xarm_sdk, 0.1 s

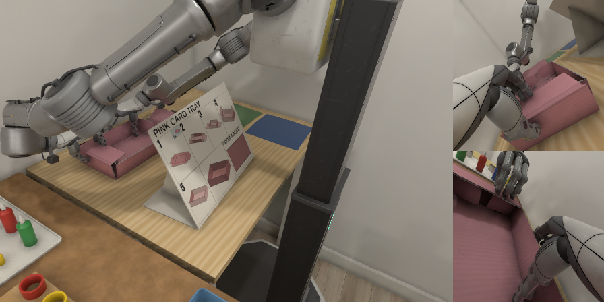R 632 105 31, 13 23 -96, 48 84 27, 104, tips 9 -11 132, 24 113 135, 6 113 135, -11 113 132. L 566 275 68, 0 -50 -87, -1 87 -50, 55, tips 13 -15 134, 25 -86 136, 7 -86 135, -11 -87 131. Base. Camera -196 785 630, 40 -74 -54, -86 -51 7
right.set_servo_cartesian([632.5, 104.8, 30.8, 164.5, 0.2, 150.4])
right.set_gripper_position(850)
right.move_thumb(8.7, -10.6, 132.5)
right.move_index(24.0, 112.9, 134.7)
right.move_middle(6.3, 112.7, 135.4)
right.move_ring(-10.9, 112.9, 131.7)
left.set_servo_cartesian([565.7, 275.0, 67.8, -150.0, -0.2, -179.2])
left.set_gripper_position(447)
left.move_thumb(12.8, -15.3, 133.6)
left.move_index(25.1, -86.3, 135.6)
left.move_middle(6.7, -85.9, 135.0)
left.move_ring(-11.2, -86.8, 131.1)
base.move(0.0, 0.0, 0.0)

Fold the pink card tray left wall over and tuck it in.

right.set_servo_cartesian([628.0, 106.3, 28.3, 163.9, 0.0, 154.4])
right.set_gripper_position(848)
right.move_thumb(7.8, -14.4, 130.8)
right.move_index(25.3, 111.7, 135.4)
right.move_middle(6.9, 112.3, 135.2)
right.move_ring(-11.3, 112.1, 131.8)
left.set_servo_cartesian([566.2, 274.6, 67.0, -150.1, -0.2, -179.2])
left.set_gripper_position(427)
left.move_thumb(12.8, -16.5, 134.0)
left.move_middle(6.7, -83.5, 134.8)
left.move_ring(-11.2, -87.0, 131.1)
base.move(0.0, 0.1, 0.0)
